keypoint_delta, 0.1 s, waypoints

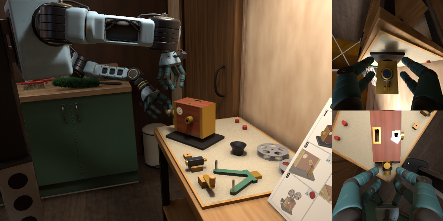R 18 244 1078, 12 99 -12, -71 0 -70, 34, tips 19 -25 131, 19 25 132, -19 25 131, -19 -25 131. L -32 371 1132, 54 64 -55, 71 0 70, 57, tips 19 37 131, 19 -37 131, -19 -37 131, -19 37 131. Base. Camera 456, -1 31 95, 100 5 0

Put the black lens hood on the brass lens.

R502499499504500501496501497t500494500i500506499m500507500r500494500 L499499501504501505500498496t500500500i500500500m500500500 B500500500
